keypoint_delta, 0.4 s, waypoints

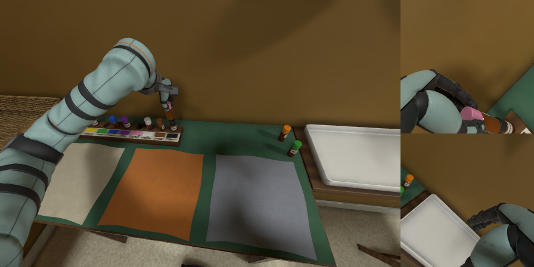R 418 211 129, 0 100 0, 19 0 98, 81, tips 13 -10 103, 18 89 104, 3 90 105. L -115 313 391, -2 100 2, -14 2 -99, 14, tips 13 -25 104, 18 -51 105, 3 -53 105. Base. Head 12 34. Camera 469, -4 76 65, 100 5 0

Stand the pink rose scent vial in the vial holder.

R500500500 L373513529499500515494500487t501484495i499509497m500506497 B500500500
